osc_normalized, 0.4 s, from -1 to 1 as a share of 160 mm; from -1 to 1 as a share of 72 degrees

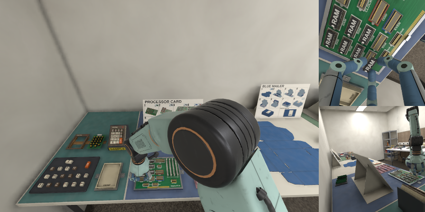R 363 287 52, -1 0 -100, -100 0 1, 24, tips 0 -20 146, 17 11 146, -17 10 146. Base. Camera 63 207 690, 83 -3 -56, -4 -100 0

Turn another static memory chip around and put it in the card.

[-0.001, 0.016, -0.043, 0.001, -0.001, 0.010, 0.70, 0.000, 0.000, 0.000, 0.000, 0.000, 0.000, 0.000, 0.000, 0.000, 0.000, 0.000, 0.000]
